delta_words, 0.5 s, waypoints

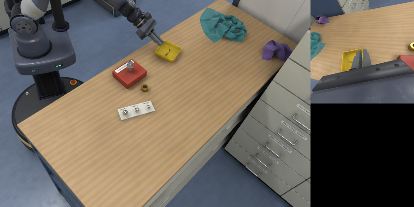R 118 910 1009, 75 57 -33, -41 1 -91, 7. Camera 1883, 8 81 57, 99 -10 0

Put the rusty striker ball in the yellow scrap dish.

R left 117 up 1 away 10 tipaway 2 ccw 3 tipleft 4 open 52
